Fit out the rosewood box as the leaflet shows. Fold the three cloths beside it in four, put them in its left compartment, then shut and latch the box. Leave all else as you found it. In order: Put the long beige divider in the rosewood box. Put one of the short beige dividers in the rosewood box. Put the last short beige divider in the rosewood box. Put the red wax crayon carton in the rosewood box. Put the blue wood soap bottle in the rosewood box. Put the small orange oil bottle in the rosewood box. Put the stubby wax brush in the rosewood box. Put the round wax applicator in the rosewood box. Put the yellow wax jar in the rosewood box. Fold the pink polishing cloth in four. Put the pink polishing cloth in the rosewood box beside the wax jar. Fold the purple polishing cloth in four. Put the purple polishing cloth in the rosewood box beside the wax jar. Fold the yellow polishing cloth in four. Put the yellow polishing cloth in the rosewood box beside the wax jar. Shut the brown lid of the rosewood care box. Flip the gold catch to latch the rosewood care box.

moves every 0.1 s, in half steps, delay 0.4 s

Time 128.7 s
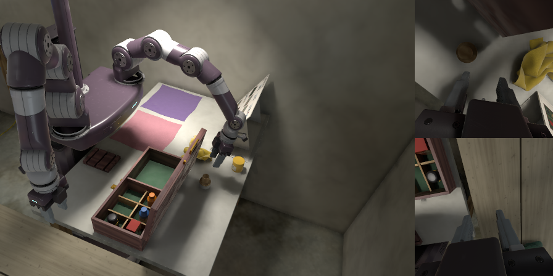C541 R412704389500600500465500406042e409584420 L535736487472596494477499597048e505635513

L493500495498496500500
hold
L498498502
hold
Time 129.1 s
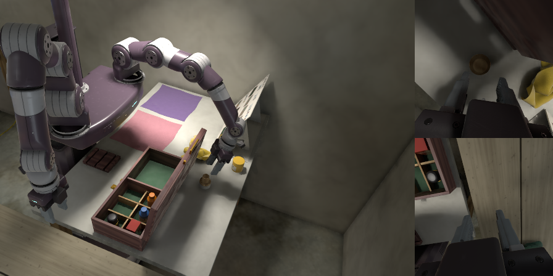C541 R412705389500600500465500406042e409584420 L532739479468594490468499595048e507638509

hold
L498502500
L496506499
L491514497
L487518496
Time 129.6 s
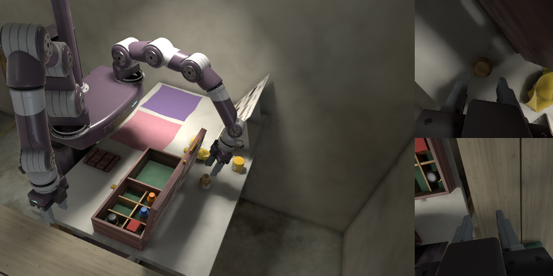C541 R412704389500600500465500406042e409584420 L531739478468594488466500594048e506637509

L487522494
L487524494
L487524496
L490524500
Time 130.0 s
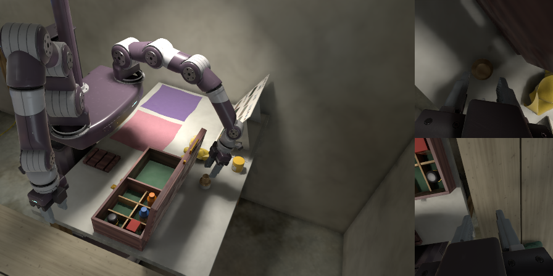C541 R412704389500600500465500406042e409584420 L530741477467594489466500594048e506639508

L492522499
L490522500
L492516501
L496510501
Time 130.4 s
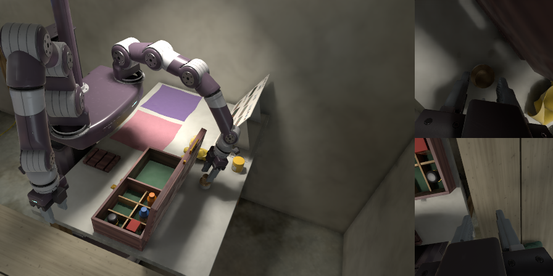C541 R412704389500600500465500406042e409584420 L528746476468594489466500594048e506642507

hold
hold
L498498502
hold
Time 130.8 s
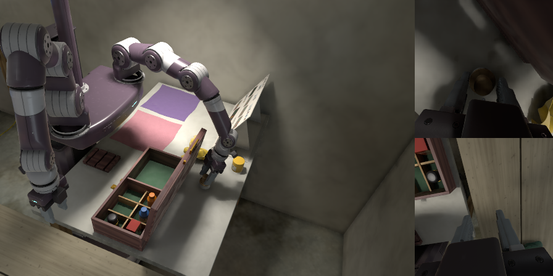C541 R412704389500600500465500406042e409584420 L526751475468594489466500594048e505646506

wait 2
L498498502500500500495
hold
L498498502500500500495
hold
L498498502500500500495
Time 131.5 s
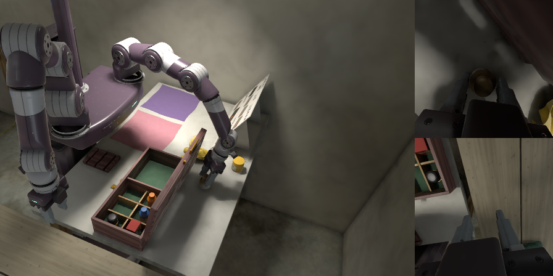C541 R412704389500600500465500406042e409584420 L526751475468594488466500594048e505646506

hold
L500498502500500500495
hold
L498498502500500500495
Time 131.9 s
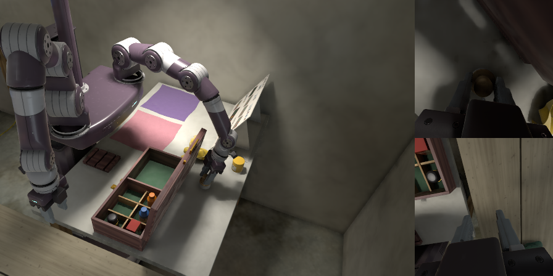C541 R412704389500600500465500406042e409584420 L526751475468594489466500594039e505646506

hold
L498498502498500500495
hold
hold
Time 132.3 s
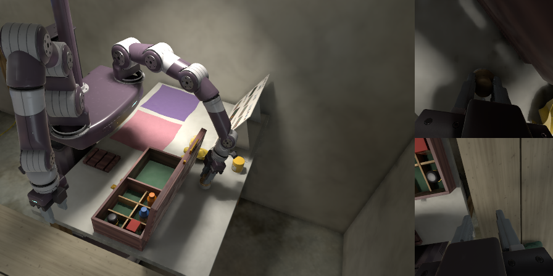C541 R412704389500600500465500406042e409584420 L526751475467594489466500594029e505646506

L500498502500500500504
hold
hold
hold
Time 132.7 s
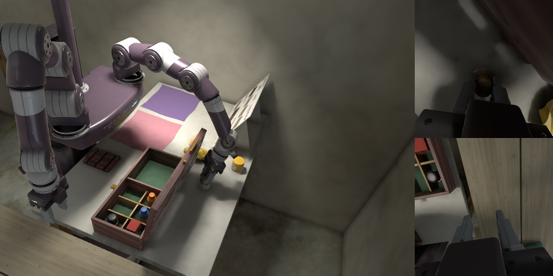C541 R412704389500600500465500406042e409584420 L526751475467594488466500594028e505646506

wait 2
L499494504
L501490504
L503482508500502498500
L508474513
L515466522502504498500
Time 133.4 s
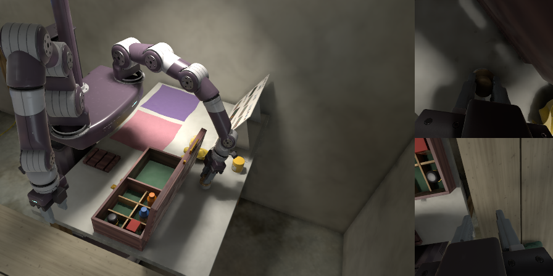C541 R412704389500600500465500406042e409584420 L526751475467594488466500594028e505646506

L523462531502508498500
L529460542501512496500
L528462550503514493500
L517462560505514491500
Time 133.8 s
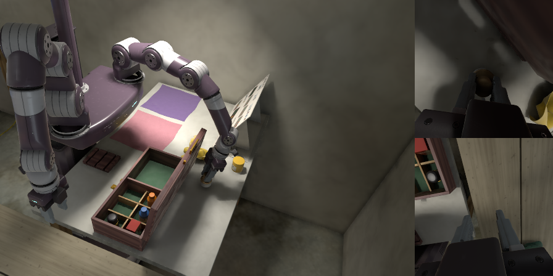C541 R412704389500600500465500406042e409584420 L527748476468594488467501594028e506643507

L504460568504514489500
L489460578506514487500
L476462582506514485500
L459464577506508487500
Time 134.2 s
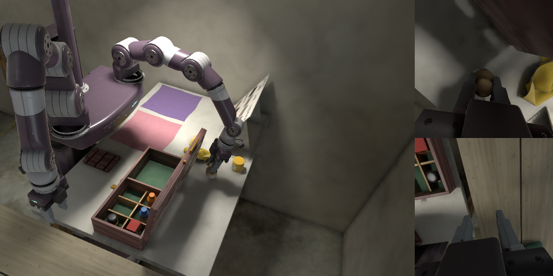C541 R412704389500600500465500406042e409584420 L533740484471595492474500597028e507636511

L445466567504502489500
L434470558503494491500
L425472554501490494500
L420474546501488496500
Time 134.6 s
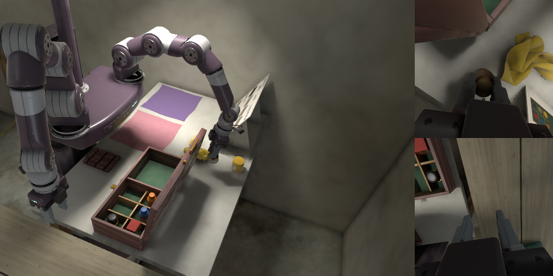C541 R412704389499600500465500406042e409584420 L531733499479598497483499599028e505622518

L420476536500484498500
L421480516498478500500
L424484495498474502500
L426488477497470507500
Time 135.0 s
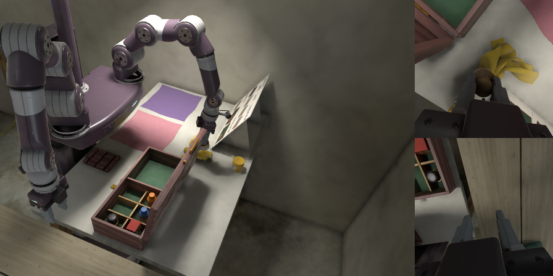C541 R412704390499600500465500406042e409584420 L519727512487599498481499598028e498608524

L428490464495466509500
L429492460495464509500
L431492458495466509500
L434492449495468507500
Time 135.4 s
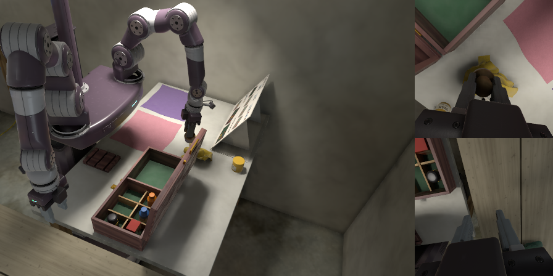C541 R412704390499600500465500406042e409584420 L503723515489599496466500594028e490600525

L439494440495470507500
L445498429493472507500
Re500500502 L449500419493476505500e462506459
L453500414492478503500e459508456
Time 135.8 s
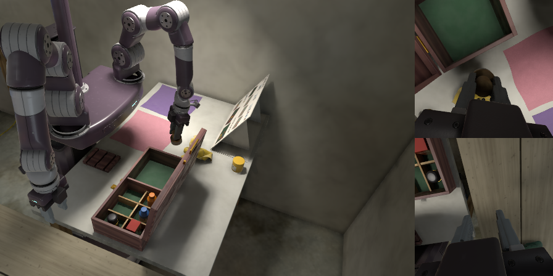C541 R412704389499600500465500406042e409584420 L488721507485598490445500583028e482598521

L455500414492478503500e459508458
L454498412493478505500
L452498412493478505500
L452500412492478503500
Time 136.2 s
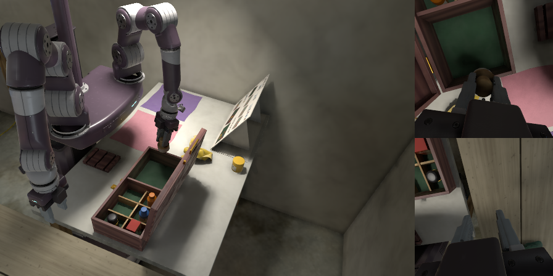C541 R412704390499600500465500406042e409584420 L477721492484597484429500571028e473598513

L455500414492478503500
L455500414493478505500
L454500412493478505500
L455500414492478503500
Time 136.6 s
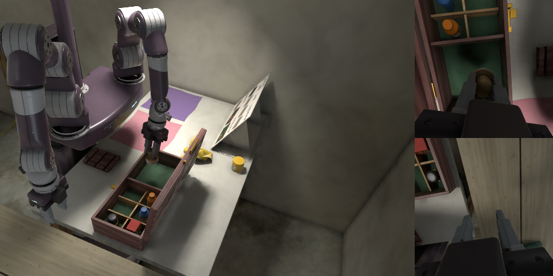C541 R412704389499600500465500406042e409585421 L467721474485596478419501559028e465600504

L457502417492480503500
L465510426494486503500
L470516436496492503500
L478522447
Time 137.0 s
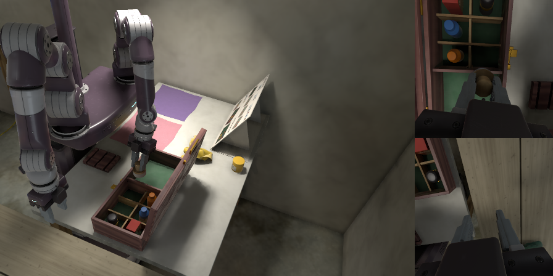C541 R412704389499600500465500406042e409585421 L458722456486595473411500545028e457603495

L484524458498498500500
L489518469
L493510481
L495504491
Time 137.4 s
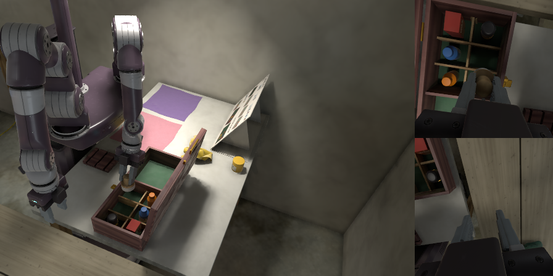C541 R412704389500600500465500406042e409585421 L451724440488594469407500536028e451607487

hold
hold
hold
L500504502
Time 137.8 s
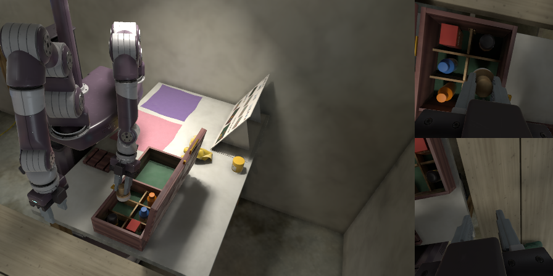C541 R412704389500600500465500406042e409585421 L448728433488594469406500535028e450612482

L498510502
L498520500
L498528498
L498536500
L498538502
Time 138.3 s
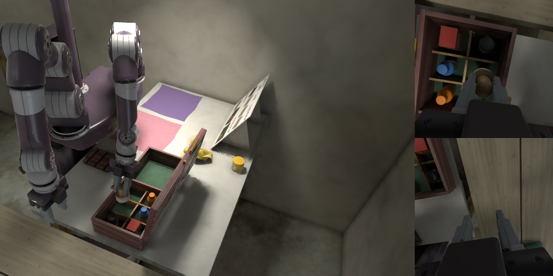C541 R412704390500600500465500406042e409585421 L448729433488594468406500535028e449613481

L500540502
L500540502e501538492
Re499502496 L501538504e501536492
L501536504
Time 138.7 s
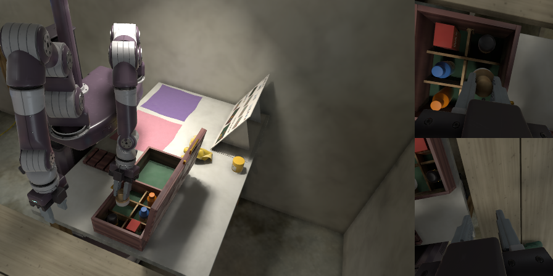C541 R412704389500600500465500406042e409585421 L447735432488594469406500535028e449619480

L500528502
L498522502
L498514502
L500510502
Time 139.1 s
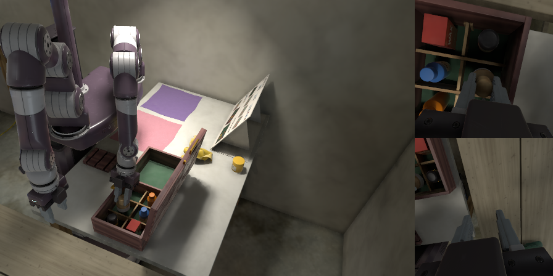C541 R412704389500600500465500406042e409585421 L447743432488594468406500535028e450627478

L501508504
hold
hold
L499504504500500498516
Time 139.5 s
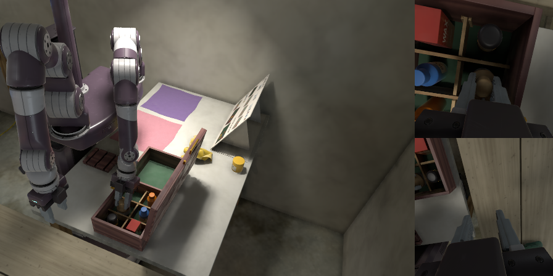C541 R412704389500600500465500406042e409584421 L447749432488594468406500535028e450632478

hold
L500500502500500500500
L500492500
L500494502
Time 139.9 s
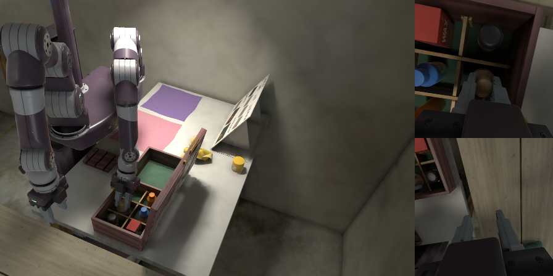C541 R412704390500600500465500406042e409584421 L448749432488594468406500535028e450632478

hold
hold
hold
hold
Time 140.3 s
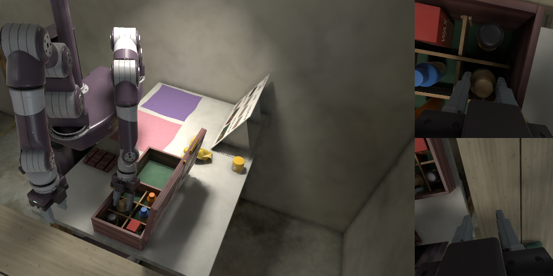C541 R412704389500600500465500406042e409584421 L447749432488594468406500535044e450633479

Re499500496 L500498500e497506509
Re499500494 Le495510519
Re499500494 Le495512523
Re499500494 L500498502498500500500e495512523
Re499500494 L500498500e494514525
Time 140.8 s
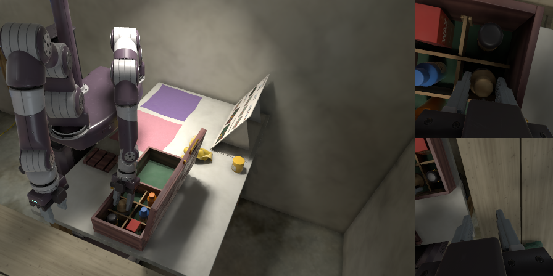C541 R412704389500600500465500406042e409584421 L447749432488594468406500535044e450632479

Re499500494 Le494516527
Re499500494 L498496500e492518529
L500492502e495506521
L501486506e498492512
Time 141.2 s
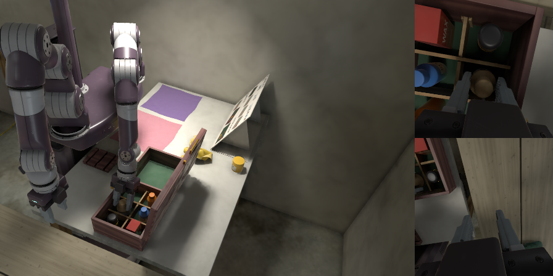C541 R412704390500600500465500406042e409584420 L447749432488594468406500535044e449635483

Re498502502 L503474510
L506458513500498500500
L512448527506494499500
L518442538510490499500
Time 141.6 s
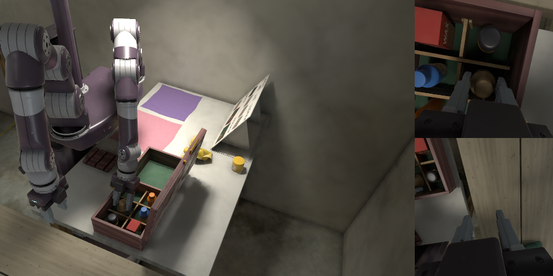C541 R412704389500600500465500406042e409584420 L448748432488594468406500535044e448637489

L528442550516484498500
L535444561522478499500
L541454571522472499500
L542470577518468499500
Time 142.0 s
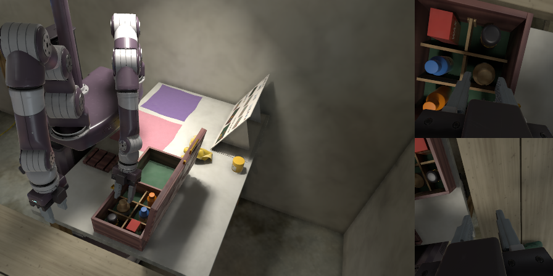C541 R412704390500600500465500406042e409584420 L449740436489595470405499532044e448630491

L542484579514466500500
L544494580510464500500
L544498580508464501500
L544500580508462501500
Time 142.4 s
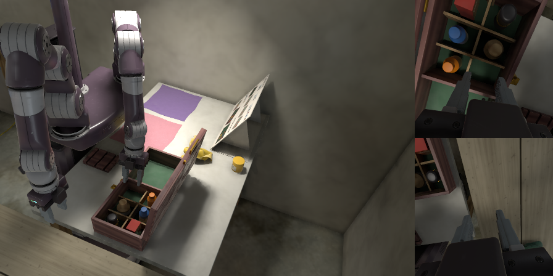C541 R412705389500600500465500406042e409584420 L457729449494598481401497516044e451614492

Re499500496 L542500581510462500500e528488526
L544502580508462501500e530490528
L545502582508464501500
L543500583508464501500
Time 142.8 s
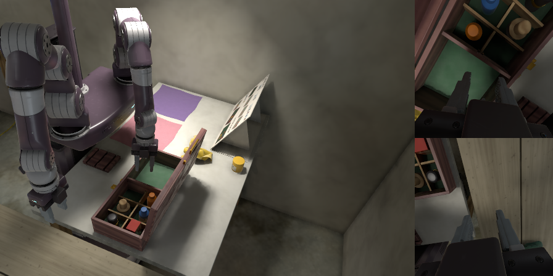C541 R412704390500600500465500406042e409584420 L466728464497599486401496490044e456608498

L543500583508462501500
L542500581508462499500
L542502581508462499500
L542502581508462501500
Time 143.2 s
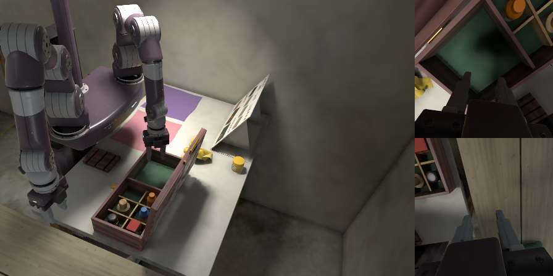C541 R412704389500600500465500406042e409584419 L475728480499600492407496464044e462606504

L545504574506464501500
L549506568506464501500
L553508559504462499500
L558508550502462500500
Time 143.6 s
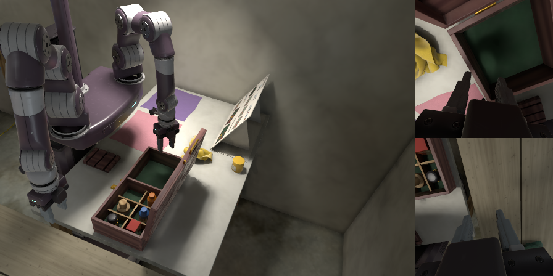C541 R412704389500600500465500406042e409584419 L483728496500600496420498440044e470604510

L561508545502462500500
L563508543502462498500
L568508534502466498500
L572508520500470500500
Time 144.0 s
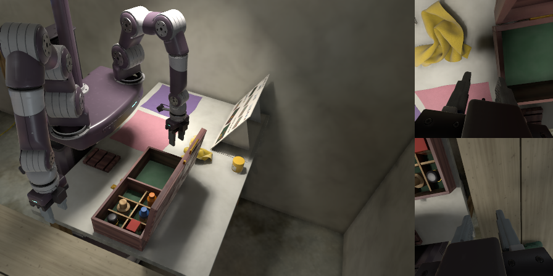C541 R412704389500600500465500406042e409584419 L494729509500600499438499421044e481604516

L581510500500478500500
L587512485500486498500
L591514472502490498500
L592514468502492498500
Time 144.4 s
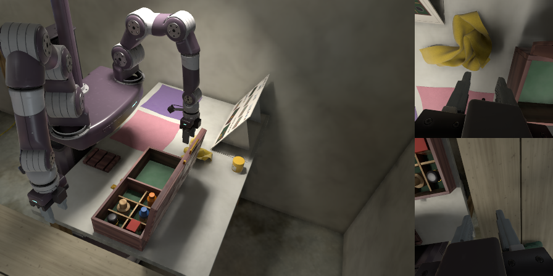C541 R412704390500600500465500406042e409584419 L508731516500600500460500409044e490606523

L592514466500492498500
L590514466500492498500
L590514466500492498500
L592512466500492498500
